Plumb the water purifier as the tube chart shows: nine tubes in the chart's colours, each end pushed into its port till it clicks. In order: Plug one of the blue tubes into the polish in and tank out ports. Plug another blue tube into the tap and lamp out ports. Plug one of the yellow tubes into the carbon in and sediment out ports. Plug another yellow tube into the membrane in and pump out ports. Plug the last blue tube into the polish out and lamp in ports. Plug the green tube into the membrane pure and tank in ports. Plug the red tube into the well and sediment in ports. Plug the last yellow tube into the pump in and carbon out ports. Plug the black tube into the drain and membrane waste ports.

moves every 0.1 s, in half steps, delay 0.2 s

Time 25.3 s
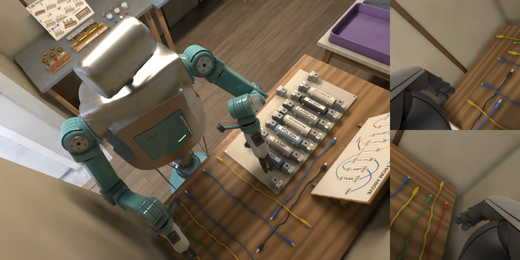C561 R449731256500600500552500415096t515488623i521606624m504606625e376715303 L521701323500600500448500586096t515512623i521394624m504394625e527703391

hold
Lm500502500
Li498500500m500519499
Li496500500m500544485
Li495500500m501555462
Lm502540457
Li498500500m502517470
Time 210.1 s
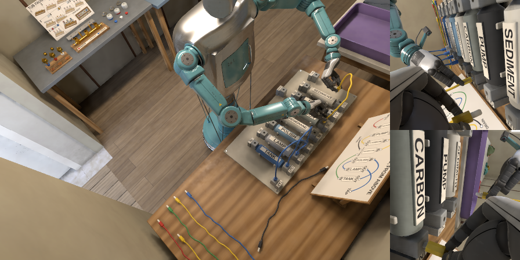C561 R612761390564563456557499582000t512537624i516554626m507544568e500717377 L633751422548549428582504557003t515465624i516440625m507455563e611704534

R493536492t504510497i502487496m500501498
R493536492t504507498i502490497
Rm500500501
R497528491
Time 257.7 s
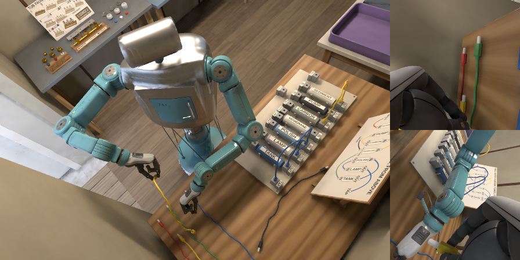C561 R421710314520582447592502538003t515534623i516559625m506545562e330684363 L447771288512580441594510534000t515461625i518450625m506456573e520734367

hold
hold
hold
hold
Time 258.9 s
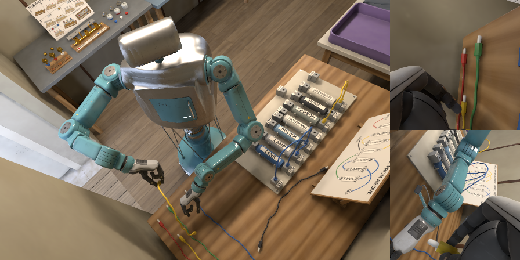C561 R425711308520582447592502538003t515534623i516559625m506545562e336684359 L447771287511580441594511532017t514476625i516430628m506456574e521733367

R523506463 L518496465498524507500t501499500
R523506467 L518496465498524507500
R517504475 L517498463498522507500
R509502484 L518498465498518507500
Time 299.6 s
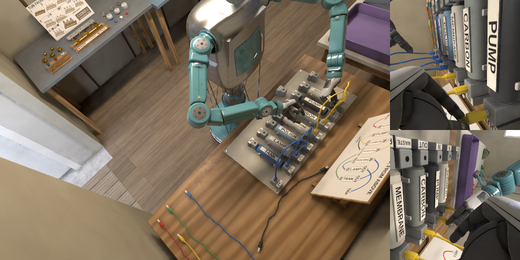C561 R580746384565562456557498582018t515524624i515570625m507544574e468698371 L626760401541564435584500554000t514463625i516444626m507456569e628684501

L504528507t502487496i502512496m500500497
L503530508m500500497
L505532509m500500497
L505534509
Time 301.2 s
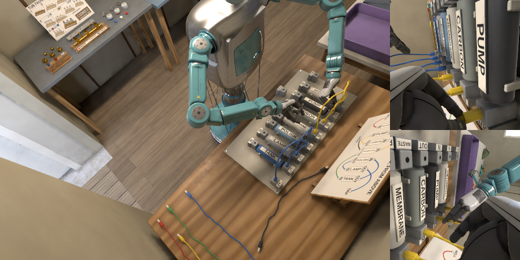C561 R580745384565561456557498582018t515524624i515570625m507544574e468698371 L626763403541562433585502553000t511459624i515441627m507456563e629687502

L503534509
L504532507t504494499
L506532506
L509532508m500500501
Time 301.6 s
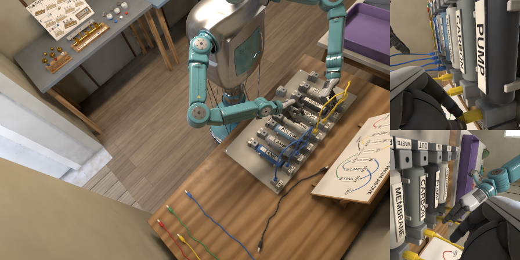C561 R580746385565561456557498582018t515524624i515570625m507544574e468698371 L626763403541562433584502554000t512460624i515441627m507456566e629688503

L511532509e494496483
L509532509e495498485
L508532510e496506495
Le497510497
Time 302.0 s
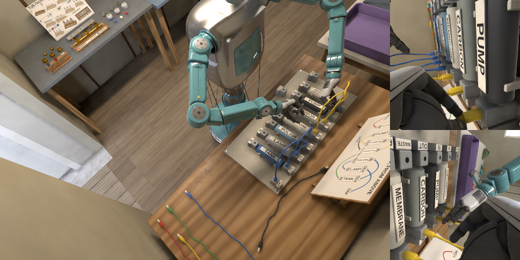C561 R580746385565561456557498582018t515524624i515570625m507544574e468698371 L626763403541562433585502553000t512459624i515440627m507456567e628686501

hold
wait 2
Lt504496499i502511497
L505528509506500500500t504504500i501503498m500501503
L504524507t503513501i500494499m499501505
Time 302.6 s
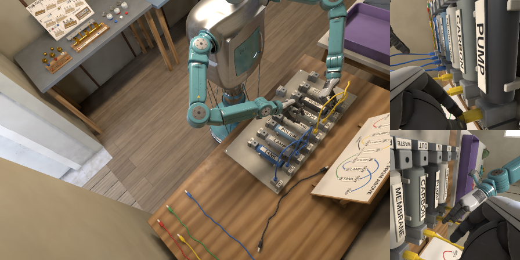C561 R580745385565561456557498582018t515524624i515570625m507544574e468698371 L626763403541562433584502553000t512459624i515440627m507456567e628686501

L504518505504500501500t502516501i500491499m499499504
L497508505502500499500t501513500i500491499m500499503
L496484499t500506500i500495499m500500502
L487478511498500501500i500498500
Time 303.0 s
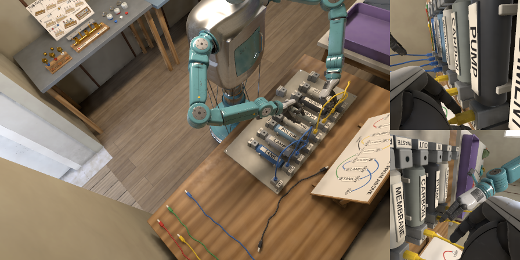C561 R580746384565562456557498582018t515524624i515570625m507544574e468698371 L626765404540564434585501553010t515470625i515433626m506456571e628686501

L484478520m500501501
L478476535i500501500m500500501
L473468545m500500501
L475460552i500501500
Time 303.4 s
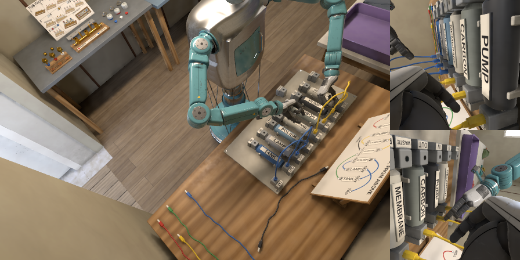C561 R580746384565562456557498582018t515524624i515570625m507544574e468697371 L624760406540563434585502553018t515476625i515429625m506456574e630687507

L482454554
L487454549
L492460539
L498470526
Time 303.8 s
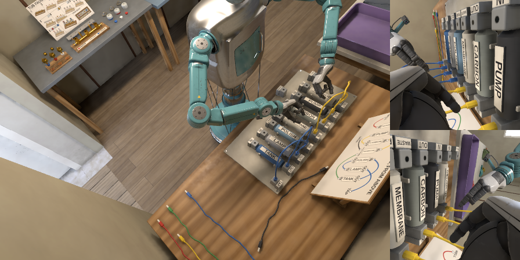C561 R580746384565562456557498582018t515524624i515570625m507544574e468697371 L619753416541563434585502553018t515476625i515430625m506456574e633695525

L503480516
L503492508
hold
hold
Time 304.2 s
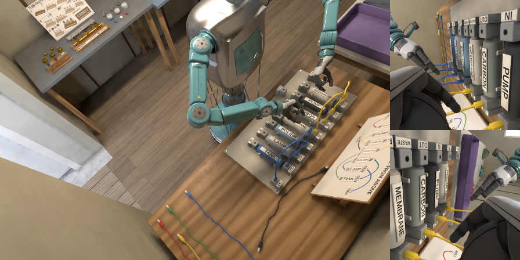C561 R580746384565562456557498582018t515524624i515570625m507544574e468697371 L619745423541563434585502553018t515476625i516430625m506456574e633691533

B500499499
B501494496
B502484490
B503472482
B504462474
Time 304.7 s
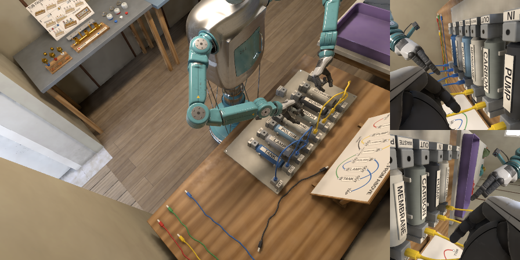C561 R579746384565562455558499582018t515524624i515570625m507544574e467698371 L618745422540563433585502553018t515476625i516430625m506456574e633691532

B505453468
B506446464
B506441460
B506438458
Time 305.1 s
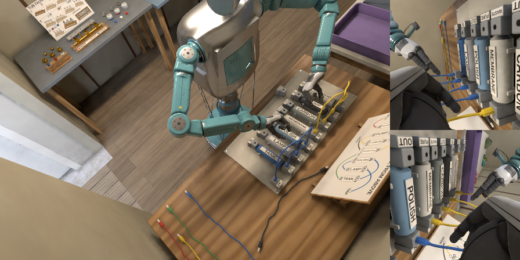C561 R560746366561562450564499577018t515524624i515570625m507544574e448698362 L602745401535563430589502546018t515476625i516430625m506456574e625691509

L498500501 B506436457
B506437458
B505441460
B505446464
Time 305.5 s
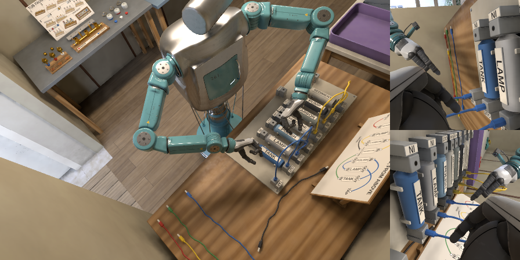C561 R520746335553562442574498567018t515524624i515570625m507544574e413698349 L567746364524563426594502533018t515476625i516430625m506456574e608691473

B505453468
B504462474
B503472480
B502483488
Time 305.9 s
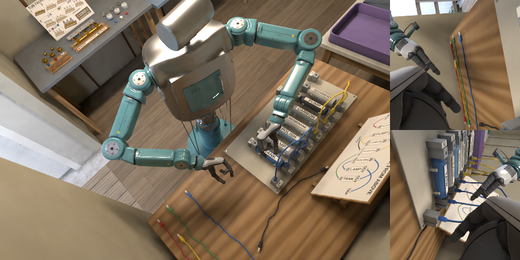C561 R487746317547562437581498558018t515524624i515570625m507544574e381697342 L537745341516563424597502522018t515476625i516430625m506456574e589691442

B501493495
hold
hold
hold
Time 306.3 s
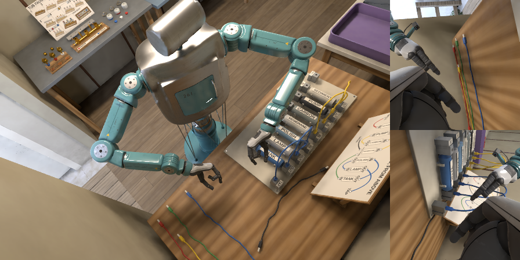C561 R478746312545562435583498556018t515524624i515570625m507544574e369697341 L528745335514563424598502519018t515476625i516430625m506456574e581691432

hold
R493502498503500503500
R484502497506498506500
R471502495512496511500
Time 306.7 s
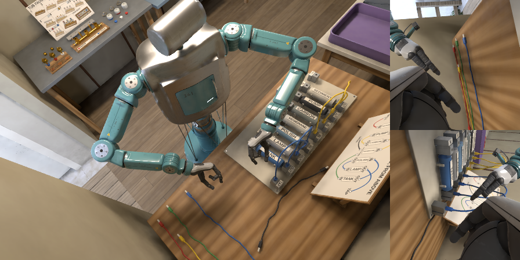C561 R478746313545562435583498556018t515524624i515570625m507544574e369698341 L528746335514563423598502519018t515476625i516430625m506456574e581691432

R457504491518496515500
R445506487521496518500e482466504
R437508487526494521500
R435508490528492522500
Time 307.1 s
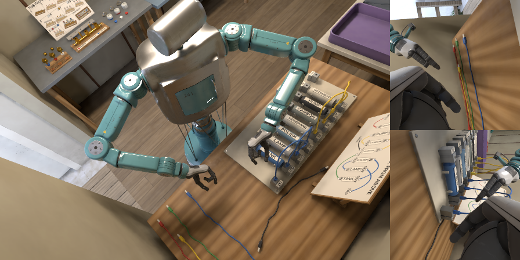C561 R470747311540572443582500558018t515524624i515570625m507544574e368689339 L528745335514563423598502519018t515476625i516430625m506456574e581691432

R437508487528492522500
R439512489529492524500
R439516489529492524500
R446524489527492523500
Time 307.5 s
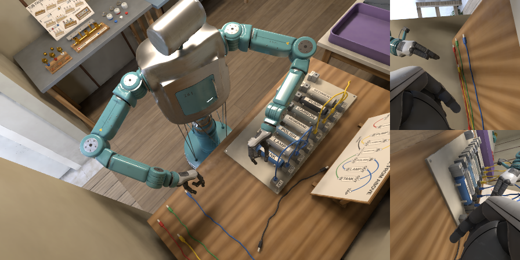C561 R456749309530587461578501562018t515524624i515570625m507544574e364687341 L528746335514563423598502519018t515476625i516430625m506456574e581691432

R452534489527492523500
R457542491527494523500
R461548492525494523500
R465546491522494522500e544512481
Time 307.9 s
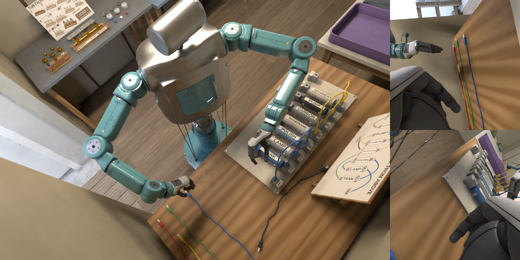C561 R445754308518596479574501567018t515524624i515570625m507544574e366688340 L528745335514563423598502519018t515476625i516430625m506456574e581691432

R470538491519494519500e543510484
R479526494513496513500
R489516497509498508500
R494508500
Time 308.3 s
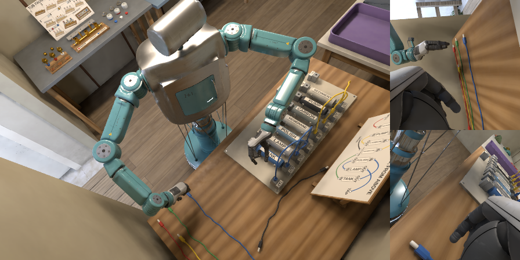C561 R437765307503600497571500571018t515524624i515570625m507544574e375691336 L528745335514563423598502519018t515476625i516430625m506456574e581691432

hold
hold
hold
hold
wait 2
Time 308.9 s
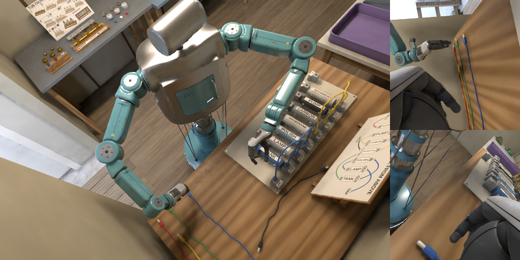C561 R435766307501600500570499571018t515524624i515570625m507544574e378693336 L528746335514563423598502519018t515476625i516430625m506456574e581691432

R502502499
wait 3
R501506504
R504516507
R509532509
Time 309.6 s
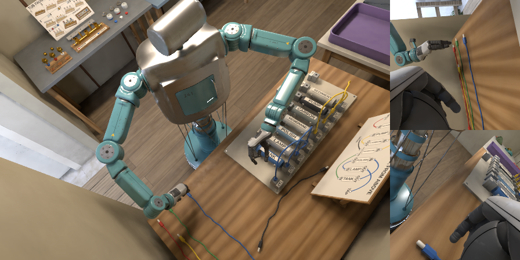C561 R436766307501600500570500571018t515524624i515570625m507544574e378693336 L528746335514563423598502519018t515476625i516430625m506456574e581691432

R515542512501502502500
R513548513
R510548511
R506544506
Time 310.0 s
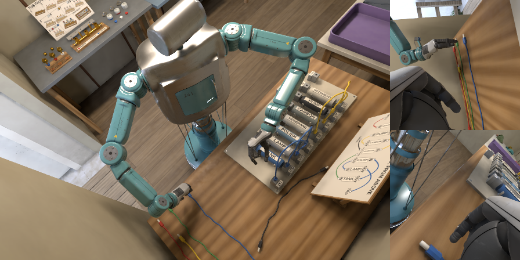C561 R438774309500600500571500571018t515524624i515570625m507544574e380696336 L528746335514563423598502519018t515476625i516430625m506456574e581691432

R503536503
R501526502
R501516502
hold
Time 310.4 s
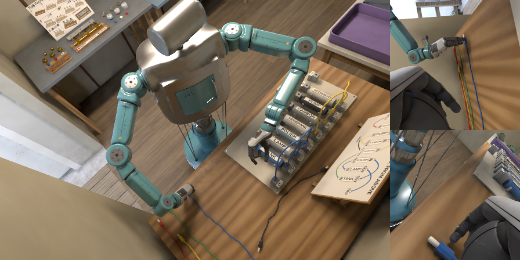C561 R439782310500600501571500570018t515524624i515570625m507544574e383701337 L528746335514563423598502519018t515476625i516430625m506456574e581691432

hold
Ri500499500
hold
Rt500503500i500498500
R500502500t500505500i500496500
Rt500505500i500496500
Rt500505500i500496500
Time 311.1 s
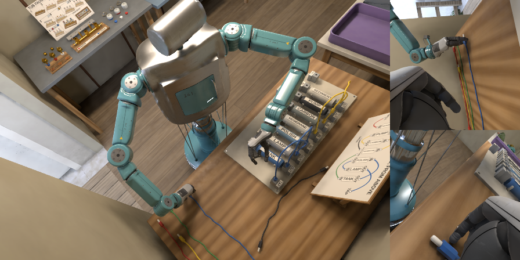C561 R439784310500600500571500570016t515526624i515569625m507544574e384703337 L528746335514563423598502519018t515476625i516430625m506456574e581691432

Rt500504500i500495500
Rt500504500i500495500
R497504499t500504500i500495500
Rt500504500i501494500e501494497
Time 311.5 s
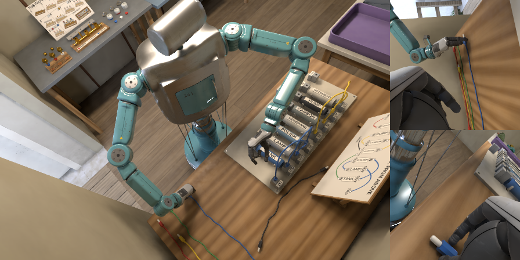C561 R439784311500600500571500570008t515531624i515565626m507544574e384703337 L528746335514563423598502519018t515476625i516430625m506456574e581691432

Rt500505500i501494500
Rt500501500
R497504499t500506498i501492497
R497498499t501512496i502486495m500500497
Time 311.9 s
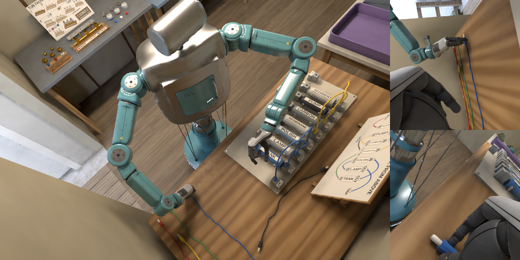C561 R439784311500600501571499570004t515534625i515562627m507544574e384702336 L528746335514563423598502519018t515476625i516430625m506456574e581691432

R498488501t502518493i503482493
R501468502497500499500i503484494m500500497
R503452501497500497500t502518494i503483494m500500497
R503432503493498492500m500500497
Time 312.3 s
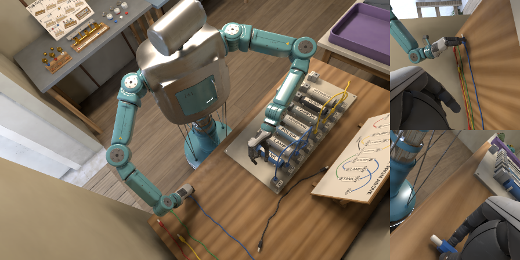C561 R439782311500600500571500570002t515535624i516560626m507544571e383701336 L528746335514563423598502519018t515476625i516430625m506456574e581691432

R504414507489496487500m500500497
R505400509485496480500e439450514
R508396512482494477500m500500497
R511396513480494473500
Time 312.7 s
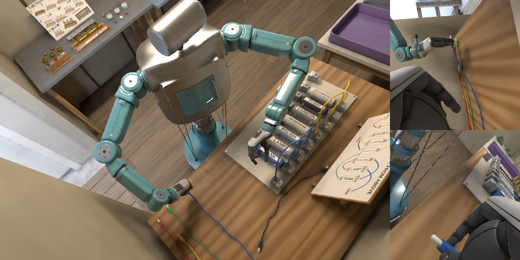C561 R440766311507600493570500572002t515535624i516560626m507544568e374694337 L528746335514563423598502519018t515476625i516430625m506456574e581691432

R511396515480494473500m500500497
R512396517478492473500
R515398518478492473500e458474527
R514398516480492471500m500501498e461476528
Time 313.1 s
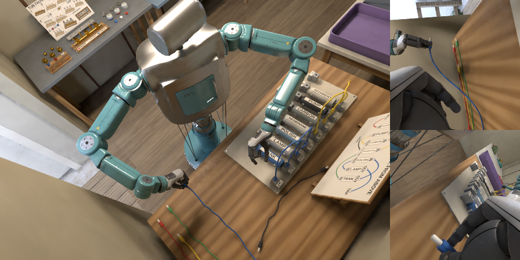C561 R443743314527594479566498575002t515535624i516560626m507544565e361685343 L528746335514563423598502519018t515476625i516430625m506456574e581691432

R514398516480492471500e466478526
R514400516478494473500e470480525
R515400518478494473500
R517400520478492473500
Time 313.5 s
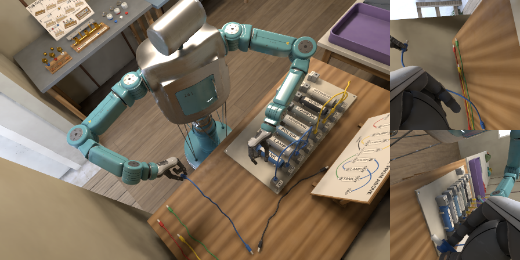C561 R447720317546582466561498579002t515535624i516560626m507545563e353680349 L528746335514563423598502519018t515476625i516430625m506456574e581691432

R519406519478492473500
R524418522481494475500
R525434523484494478500
R523458520488496483500 L497502499
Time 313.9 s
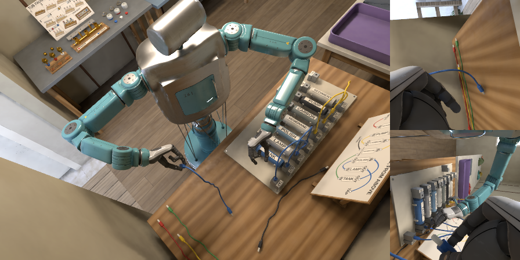C561 R451699321562565457557499582002t515535624i516560626m507545562e348677353 L528746335514563423598502519018t515476625i516430625m506456574e581691432

R518482515492498488500 L492504496501498502500
R509504509496498493500 L482508491504494505500
R503518503 L470514487504492507500
R502524499 L458518480506488511500
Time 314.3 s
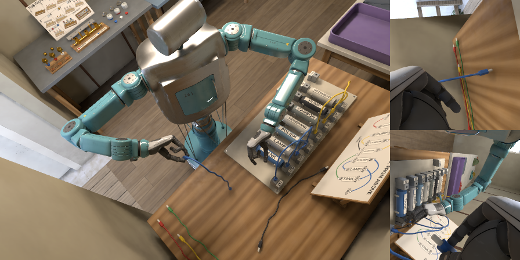C561 R456691325570554454555500583002t515535624i516560626m507545562e347677354 L527746334514563424598503520018t515476625i516430625m506456574e581692432

R503528497t503517494 L449524475506484513500
R506532494 L447528473509482514500
R512536492 L447532473509482514500
R517542488e513504487 L452538476507482515500
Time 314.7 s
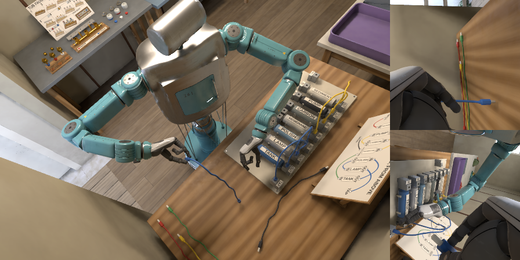C561 R456696325571554454555500584002t516535624i516560626m507545562e347678354 L518751330516568429595510530018t515476625i516430625m506456574e576703428

R521546487 L458546482507484515500
R521540487 L468548485506484513500
R518536490 L475542489506486511500
R512526492 L483532493504490507500
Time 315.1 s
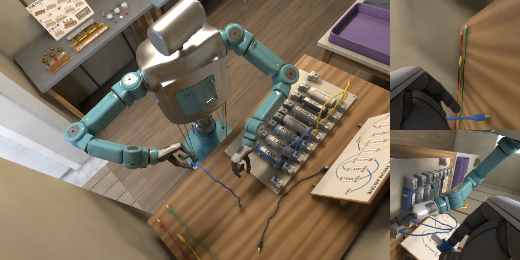C561 R460704322571554454555500584002t516535624i516560626m507545562e349680351 L509759326516574435590517541018t515476625i516430625m506456574e566717423

R509516495 L490522495504496505500
R505508496 L497510497501498502500
hold
hold
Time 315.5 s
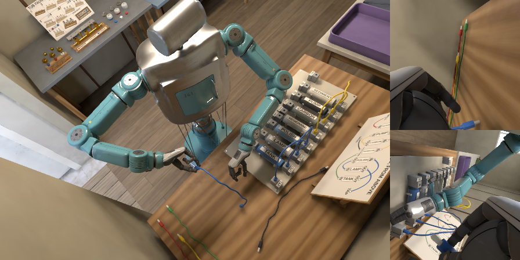C561 R463710321571554454555500584002t516535624i516560626m507545562e352682349 L505766324516578439585520549018t515476625i516430625m506456574e560724422

hold
hold
hold
hold
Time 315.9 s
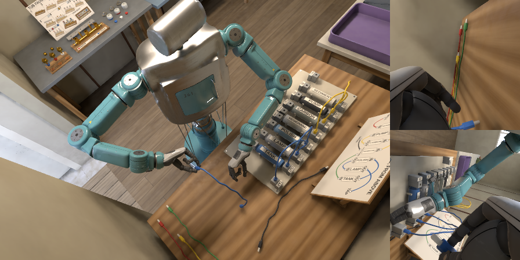C561 R463710320571554454555500584002t516535624i516560626m507545562e352682349 L505766324517577439585520549018t515476625i516430625m506456574e560724422

L503500501
hold
hold
hold
